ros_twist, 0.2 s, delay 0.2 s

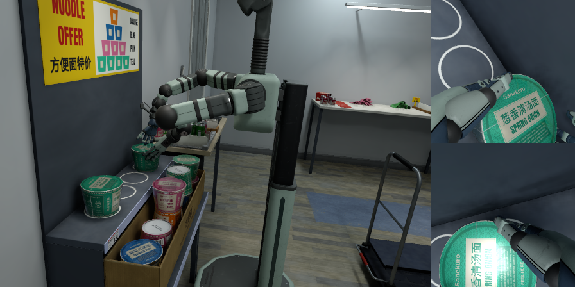R 542 -61 326, -23 86 -47, 41 -35 -84, 33, tips 57 74 73, 28 114 88, 4 126 89, -18 112 91. L 494 -24 326, 58 -77 -27, -41 -57 72, 34, tips 58 -74 73, 28 -117 85, 5 -124 91, -18 -111 92. Base. Camera 57 1338 773, 11 -95 -29, -99 -13 7

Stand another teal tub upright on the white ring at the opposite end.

right_twist: {linear: {x: 0.002, y: -0.002, z: 0.049}, angular: {x: 0.00, y: 0.00, z: 0.00}}
right_gripper: {position: 0.028}
right_thumb: {thumb_x: -0.007, thumb_y: 0.009, thumb_z: -0.005}
right_index: {index_x: -0.005, index_y: -0.003, index_z: 0.003}
right_middle: {middle_x: 0.000, middle_y: 0.000, middle_z: 0.000}
right_ring: {ring_x: 0.000, ring_y: 0.000, ring_z: 0.000}
left_twist: {linear: {x: 0.000, y: 0.005, z: 0.050}, angular: {x: 0.00, y: 0.00, z: 0.00}}
left_gripper: {position: 0.031}
left_thumb: {thumb_x: -0.006, thumb_y: -0.003, thumb_z: -0.003}
left_index: {index_x: 0.000, index_y: 0.000, index_z: 0.000}
left_middle: {middle_x: 0.000, middle_y: 0.000, middle_z: 0.000}
left_ring: {ring_x: 0.000, ring_y: 0.000, ring_z: 0.000}
cmd_vel: {linear: {x: 0.000, y: 0.000}, angular: {z: 0.00}}
